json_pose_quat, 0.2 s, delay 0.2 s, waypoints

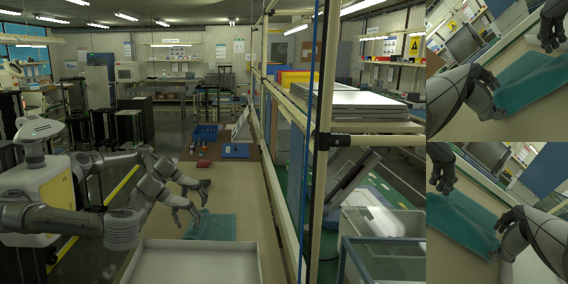R 617 77 879, 18 -1 -98, 98 -5 18, 54, tips 13 16 134, 25 85 136, 7 86 135, -11 86 132. L 629 253 878, 17 -1 -99, -98 6 -17, 54, tips 13 -16 134, 24 -86 136, 7 -86 136, -11 -86 131. Base. Camera 817 -1100 1560, -7 96 -27, 100 7 -1
{"right": {"position": [0.617, 0.077, 0.879], "rotation": [0.065, 0.722, 0.686, 0.064], "gripper": 0.054, "thumb": [0.013, 0.016, 0.134], "index": [0.025, 0.085, 0.136], "middle": [0.007, 0.086, 0.135], "ring": [-0.011, 0.086, 0.132]}, "left": {"position": [0.629, 0.253, 0.878], "rotation": [0.060, -0.684, 0.725, -0.062], "gripper": 0.054, "thumb": [0.013, -0.016, 0.134], "index": [0.024, -0.086, 0.136], "middle": [0.007, -0.086, 0.136], "ring": [-0.011, -0.086, 0.131]}, "base": [0.000, 0.000, 0.000]}

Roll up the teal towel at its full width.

{"right": {"position": [0.609, 0.078, 0.855], "rotation": [0.104, 0.718, 0.681, 0.099], "gripper": 0.053, "thumb": [0.013, 0.017, 0.134]}, "left": {"position": [0.619, 0.252, 0.854], "rotation": [0.095, -0.679, 0.720, -0.102], "gripper": 0.053, "middle": [0.007, -0.085, 0.136]}}
